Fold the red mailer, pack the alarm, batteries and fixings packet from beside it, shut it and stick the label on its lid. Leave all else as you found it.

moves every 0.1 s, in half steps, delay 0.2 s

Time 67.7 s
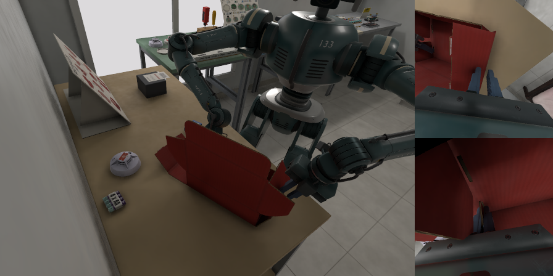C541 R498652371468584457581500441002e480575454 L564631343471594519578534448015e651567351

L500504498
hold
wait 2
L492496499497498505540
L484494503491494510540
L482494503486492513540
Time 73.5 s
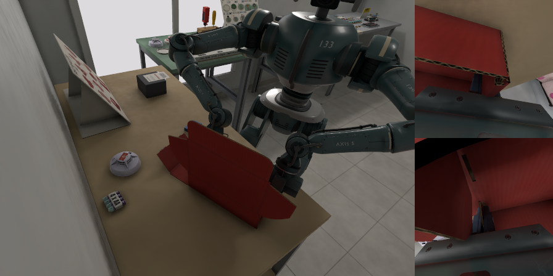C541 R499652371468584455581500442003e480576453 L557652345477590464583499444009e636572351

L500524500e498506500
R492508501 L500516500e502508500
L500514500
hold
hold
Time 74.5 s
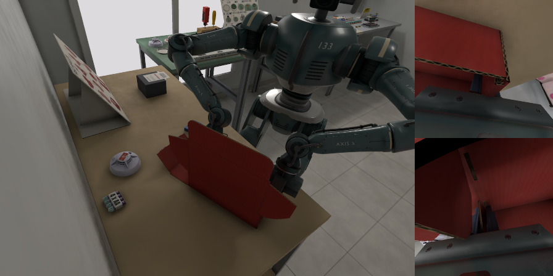C541 R500651372469584455582500442021e479576455 L557652345477591465583500444009e636571351

R549430524e494460503
R523422529504498489500e488450526 Le498506500
R489420534511496480500 L500514500
R454438542514496473500
R431462550514496473500
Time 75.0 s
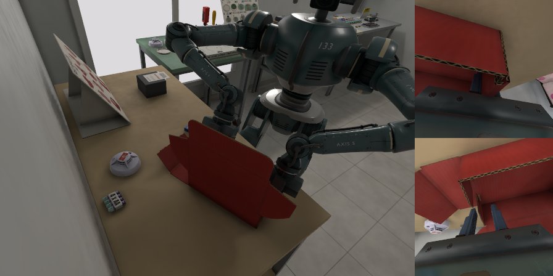C541 R507632380476587457584496445033e476565462 L557652345476591465583500444009e636571351

R418482554512496476500
R414492555512496476500
R414502555512496476500
R416510555512496478500e494510564
R416516555512496478500e498506549
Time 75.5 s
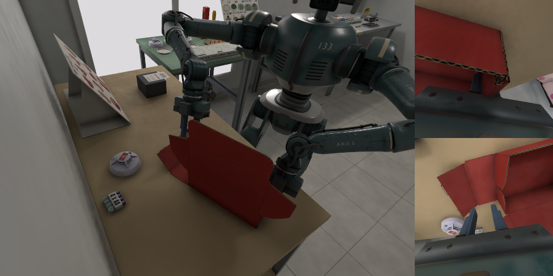C541 R490626393496594465583484447033e471564481 L557652345476591465583500444009e636571351

R419526552512494476500
R434548541514494473500
R452570528514494473500
R476574512512496478500
R492562503508498485500
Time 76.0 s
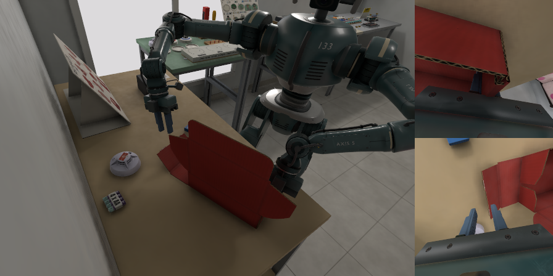C541 R469636406521595477580469448033e470570492 L557652345476591465583500444009e636571351

R502536498
R502514498502500498500
hold
hold
R512526488
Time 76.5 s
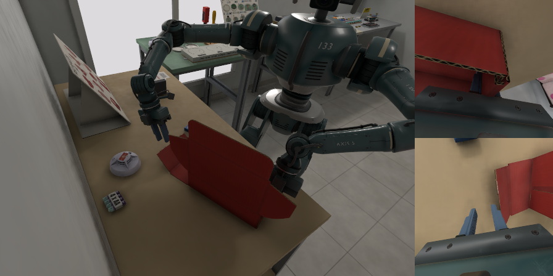C541 R468644407529594481578465448033e470574488 L557652345476591465583500444009e636571351

R527546477
R543544464500502500500e504512463
R550520457
R545498464
R540492475
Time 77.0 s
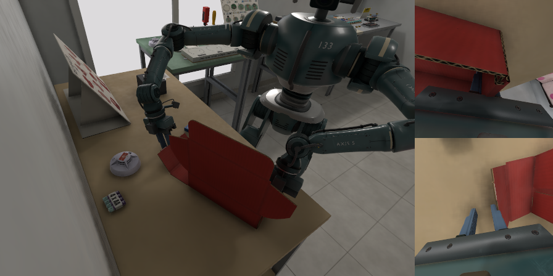C541 R475649400528594479577465447031e471575482 L558652344477591465583499445009e636570351

R527476479
R521452482
R525448480
R531452477
R540454471e502476477
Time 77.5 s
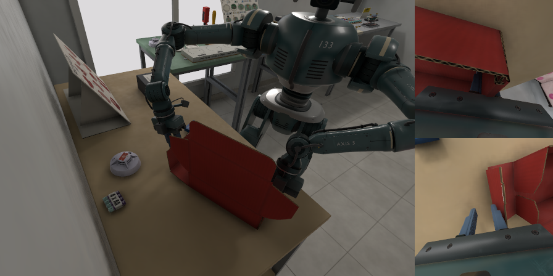C541 R483642395528594480577466447032e471573479 L558652344477591465583499445009e636570351

R545458466e507478470
R551466463e508480462
R551474463
R534484474
hold
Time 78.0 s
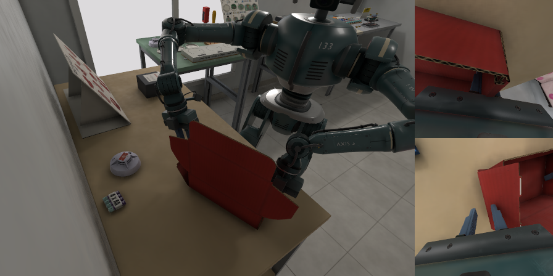C541 R495631387528594480577466447032e472567472 L558652345477591465583499445009e636570351

R500502498
hold
hold
hold
R510496488494502503538
R521488478487504506500
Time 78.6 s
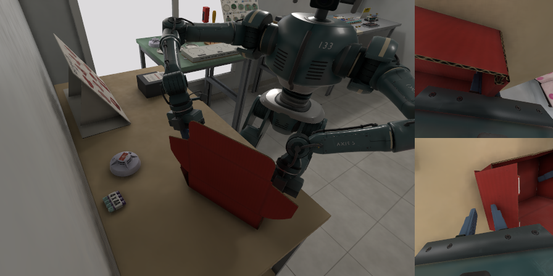C541 R497631386528594480577465447032e473567470 L558652345477591465583499445009e636570351

R521490478481508509500
R512498486480510512500
R511502490478510512500
R512502488474512513500
R514502487472512515500
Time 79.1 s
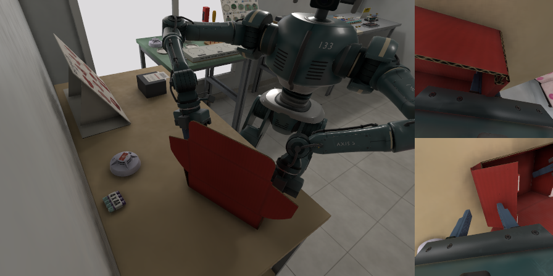C541 R501629382521592468577464447063e472566472 L558652345477591465583499445009e636570351

R514504489474512516500e499494508
R514516489482508511500
R514528487491504508500
R514536487499502508500
R514536489506500511500
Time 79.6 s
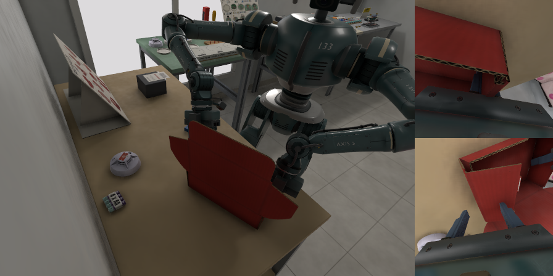C541 R505631380506584446577462448070e472566475 L558652345477591465583499445009e636571351

R512536490511500514500
R511534492513500518500
R507532495515500520500
R505526495516500522500
R501516496511500514500
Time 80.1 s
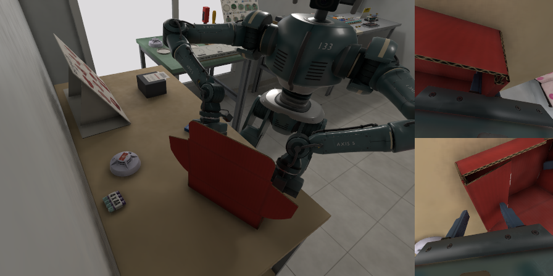C541 R508638377496587451580473446070e474568466 L558652345477591465583499445009e636571351

hold
hold
hold
R490508504510500512460e512488476
R483514509516500524460
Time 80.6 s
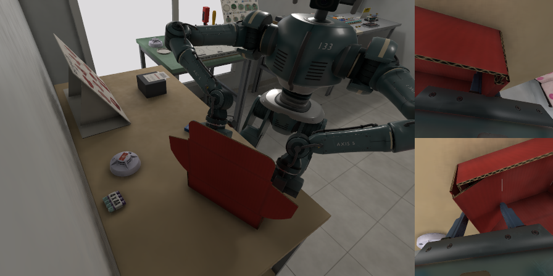C541 R509641377487589457582485445070e477568460 L558652345477591465583499445009e636571351

R477518510513500520460
R470524515508502511460
R472526513505502503490
R483516505502500502469
R486518502
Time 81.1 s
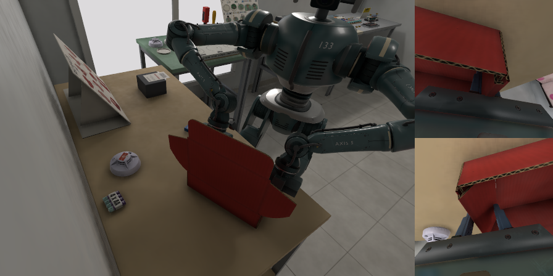C541 R506644379477590464583498444039e479566456 L557652345477591465583500444009e635570351

R486522502
R486522502
R488522502
R492524501
R492526501
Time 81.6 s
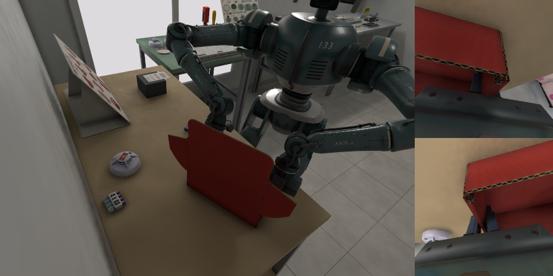C541 R504647379477590464583499445010e478568456 L557652345477591465583500444009e635570351

R494524501502502500500
R494522501
hold
hold
hold
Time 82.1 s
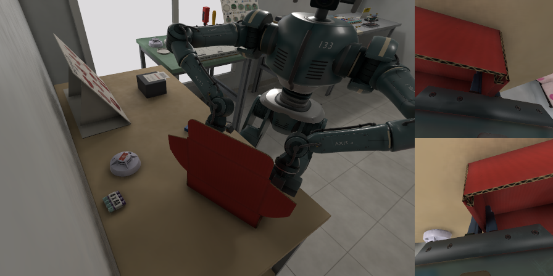C541 R504647379476590464583500444009e478569456 L557652345477591465583500444009e635570351

hold
R494526501
R494532501
R496536501
R496538503
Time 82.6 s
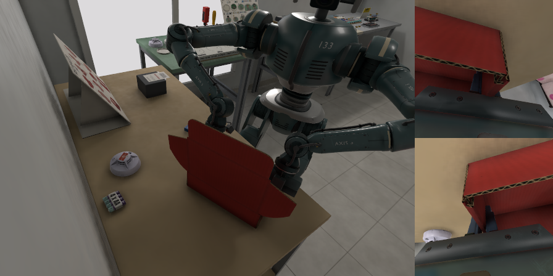C541 R504648379476590464583500444010e479569456 L557652345477591465583500444009e635570351

R496538503
R496538503
R497542505
R497546505e502516498
R497550505
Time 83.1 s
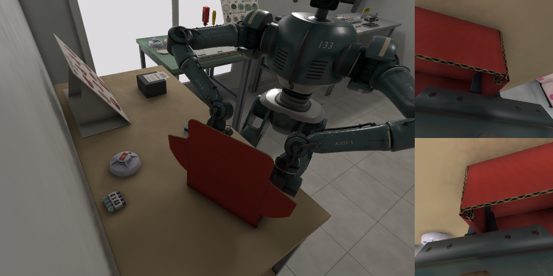C541 R504651379475590464583500444010e479571455 L557652345477591465583500445009e635571351

R496550503
hold
hold
hold
hold
